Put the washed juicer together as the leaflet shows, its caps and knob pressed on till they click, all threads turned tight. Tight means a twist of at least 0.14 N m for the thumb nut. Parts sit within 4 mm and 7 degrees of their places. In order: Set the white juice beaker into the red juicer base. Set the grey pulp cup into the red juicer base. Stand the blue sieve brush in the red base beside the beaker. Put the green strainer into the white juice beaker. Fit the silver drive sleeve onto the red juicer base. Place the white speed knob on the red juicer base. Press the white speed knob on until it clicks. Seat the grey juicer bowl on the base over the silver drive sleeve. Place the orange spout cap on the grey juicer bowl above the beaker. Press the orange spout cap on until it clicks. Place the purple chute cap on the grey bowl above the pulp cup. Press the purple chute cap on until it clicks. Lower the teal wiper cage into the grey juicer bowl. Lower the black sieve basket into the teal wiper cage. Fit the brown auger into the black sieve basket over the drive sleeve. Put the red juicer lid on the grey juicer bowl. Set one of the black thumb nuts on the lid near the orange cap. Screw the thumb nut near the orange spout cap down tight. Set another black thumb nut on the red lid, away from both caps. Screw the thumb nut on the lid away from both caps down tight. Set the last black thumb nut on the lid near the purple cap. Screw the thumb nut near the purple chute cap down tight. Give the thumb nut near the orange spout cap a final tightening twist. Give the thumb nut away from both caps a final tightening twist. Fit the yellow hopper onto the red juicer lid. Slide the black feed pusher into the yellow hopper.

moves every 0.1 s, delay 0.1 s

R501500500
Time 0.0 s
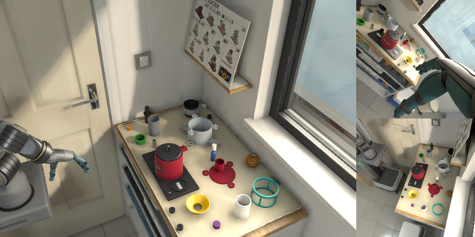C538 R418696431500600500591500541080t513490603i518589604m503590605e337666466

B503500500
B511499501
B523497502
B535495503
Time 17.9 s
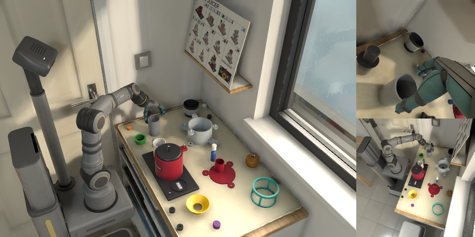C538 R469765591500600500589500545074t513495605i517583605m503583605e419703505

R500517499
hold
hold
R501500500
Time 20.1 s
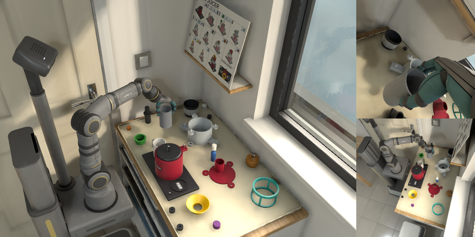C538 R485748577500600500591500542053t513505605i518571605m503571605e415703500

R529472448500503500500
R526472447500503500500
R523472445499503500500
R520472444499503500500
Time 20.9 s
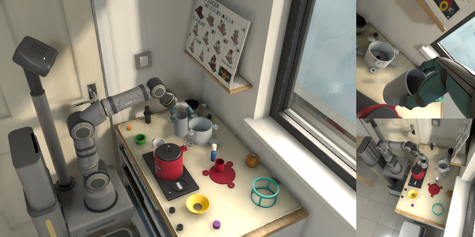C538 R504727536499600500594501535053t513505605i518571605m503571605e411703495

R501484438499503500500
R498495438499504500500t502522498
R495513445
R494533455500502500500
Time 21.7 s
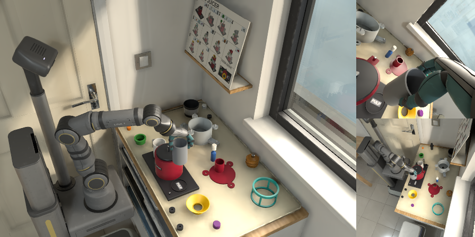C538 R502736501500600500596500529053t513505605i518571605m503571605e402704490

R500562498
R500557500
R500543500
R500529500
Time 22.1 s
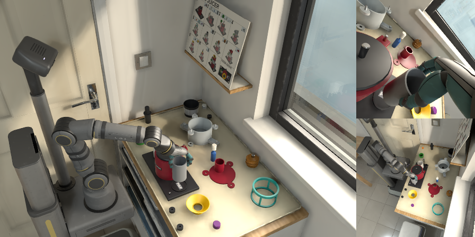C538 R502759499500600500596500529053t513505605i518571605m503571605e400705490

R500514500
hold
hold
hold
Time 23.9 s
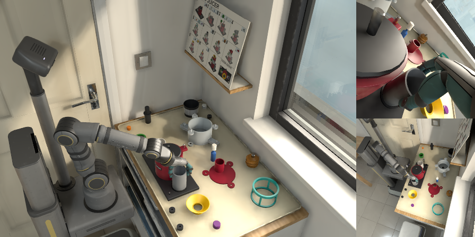C538 R502770499500600501596500529057t513503605i518573605m503573605e402704489

R503471502t500493500i500508500m500508500
R513464511t500496500i500506500
R525467522
R536476533
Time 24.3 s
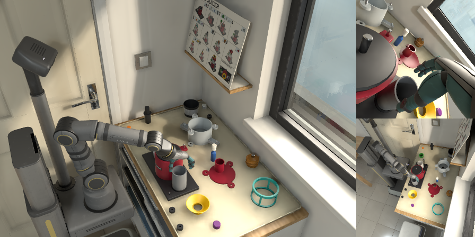C538 R504761501500600501596500529071t513497605i518581605m503581605e402704490

R541484540
R542492544500500500500
R542497545
R541502546
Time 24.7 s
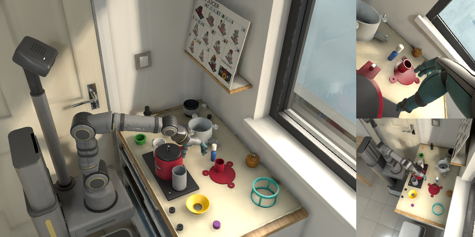C538 R516755513499600501596501529071t513497605i518581605m503581605e415702494

R540506546
R539511545
R538515544500500499500
R534517538
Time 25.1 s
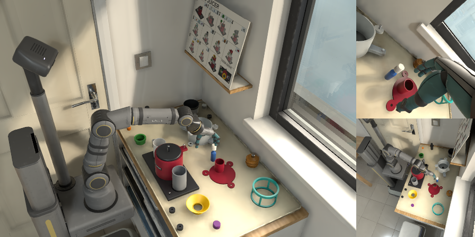C538 R532757532499600500596501529071t513497605i518581605m503581605e431705501

R527516531
R516511518
R507505508
hold
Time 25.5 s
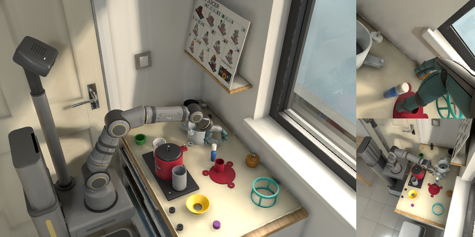C538 R541762542500600500596500529071t513497605i518581605m503581605e442709507

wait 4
R500500499
hold
hold
R501508499t500505500i499495500m500495500
R501516498t500510500i499489500m500489500
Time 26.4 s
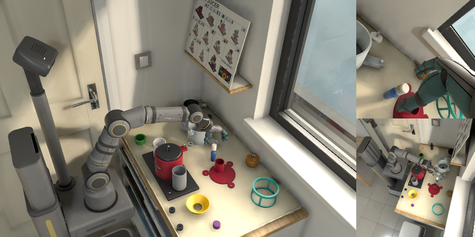C538 R541763542500600500596500529071t513497605i518581605m503581605e443710507

R501521499t500511500i500489500m500488500
R500518499t500510500i500489500m500488500
R500512500t500509500i500496500m500495500
Rt500503500i500495500m500495500
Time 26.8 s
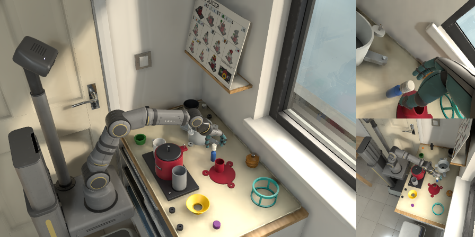C538 R541769542500600500596500529049t513508605i518570606m503569606e443710508

Rt500503500
Rm500498500
Rt500508499i500494499m500496499
Rt500503500i500497500m500497500
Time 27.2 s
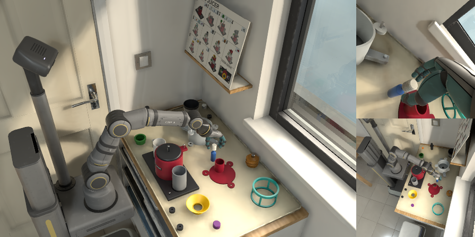C538 R541770542500600500596500529040t513512605i518565606m503565606e444710508

R500501500t500508500i500492500m500492500
R500502500t500510500i500489500m500488500
Rt500511500i500488500m500488500
Rt500511500i500494500m500494500
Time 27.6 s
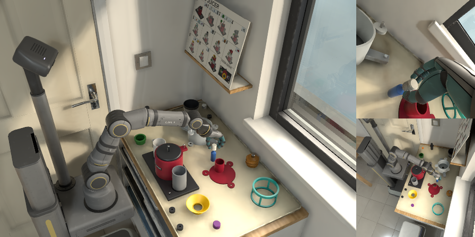C538 R541770542500600500596500529025t513520605i518558606m503558606e444710508

Rt500498500i500500499m500495500
Rt500505498i500495498m500499499
Rt501511496i499490497m500497498
R499499500t501513496i499491498
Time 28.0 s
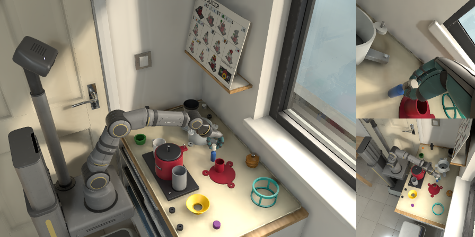C538 R541771542500600500596500529017t513523605i518554605m503551606e444710508

R492493503500501500500
R481486507m501497499
R466484513500502500500i500491497
R453485517500502500500
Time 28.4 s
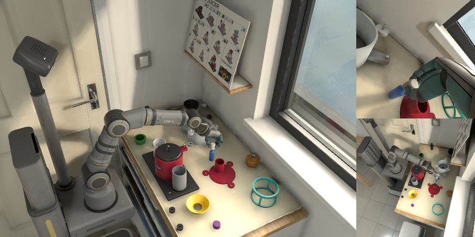C538 R538769543500600500596500528015t513525604i517553606m503551605e441709507

R446485519500503500500
R444483518500503501500t501513496i499490497m500496498
R445480516500504501500t501514495i499489496m500495498
R445479513499505501500t502516495i499488496
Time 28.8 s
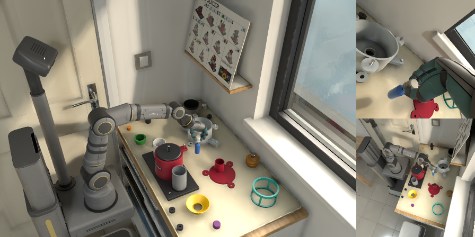C538 R520763549500600500597499525015t513525604i518553605m504551605e427704503

R444483511499507500500
R444490510500509500500
R450498510500508501500
R459503510500506501500
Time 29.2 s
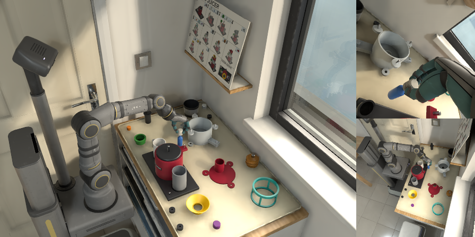C538 R503757553501600500598499519014t513525604i518552605m503551605e415702496

R475505507
Rt501511497i500491497m500497499
hold
hold
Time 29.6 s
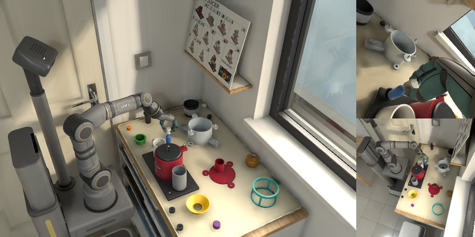C538 R489758556500600500599500512014t513525604i518552605m503551605e411703493

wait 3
R501500500
hold
hold
R501502500502501498500
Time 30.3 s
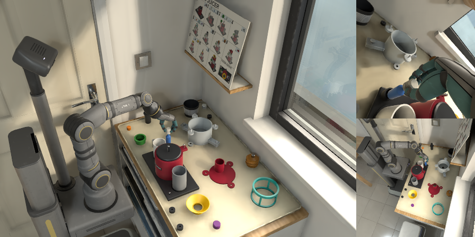C538 R489758556500600500599500512014t513524604i519552605m503551605e411703493

R500505500503500497500
R500508500503500497500
R500509500
hold
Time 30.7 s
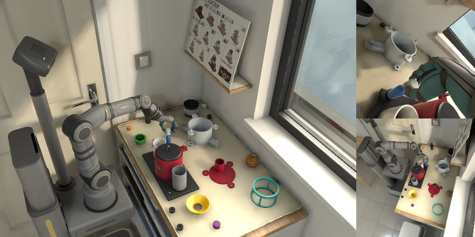C538 R489760557503600503599497512014t513524604i519552605m503551605e410703492

R501503500
R501501499
hold
hold
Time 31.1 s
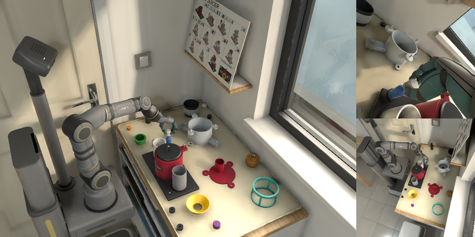C538 R489762557503600503599497512014t513524604i519552605m503551605e410703492

R501508500
R501516500
R501515500
hold
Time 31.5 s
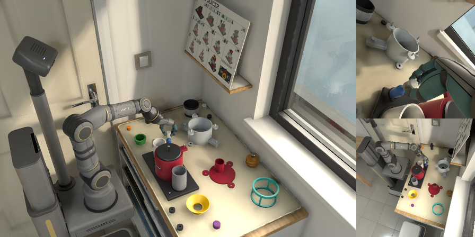C538 R489765557503600503599497512014t513524604i519552605m503551605e410703492

hold
hold
R501501499t502508498i499493498m500498499
R501502499t501503500i500498500m500499500
Rt500499500i500501500m500501500
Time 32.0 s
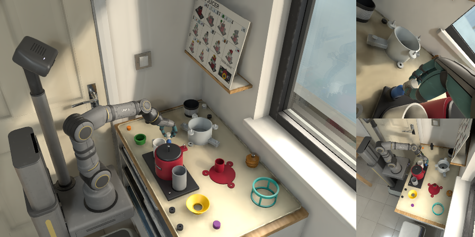C538 R489766557503600503599497512015t513524604i519552605m503551605e410703493

Ri500501500m500502500
Rt500498500i500502500m500502500
R500498500t500498500i500502500m500503500
R500486500t500494500i500507500m500507500
R497474503t500489500i500511500m500513500
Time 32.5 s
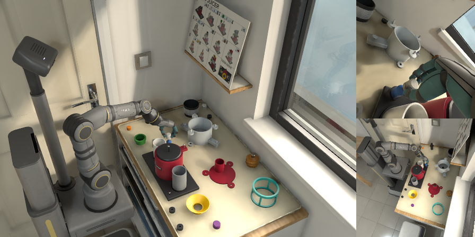C538 R489767556503600503599497512019t513522605i519555606m503553605e410703493

R485472512499496501500t500485500i499515500m500517500
R470480522498493501500t500485500i499515500m500516500
R460498527498491502500t500491500
R456514526499493502500
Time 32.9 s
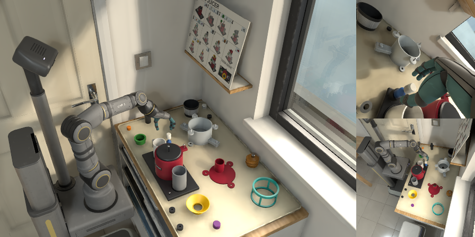C538 R484758560502600502599497516048t513509605i518569606m503569605e409703491

R457527523499494501500
R458533519499495501500
R459537516499496501500
R460537513500496501500
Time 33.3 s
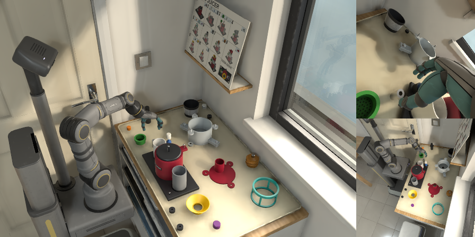C538 R466767569501600501597499524057t513504605i518575606m503574605e408703491

R465533511500496501500
R472527508500497501500
R483517505
R492507502500499501500
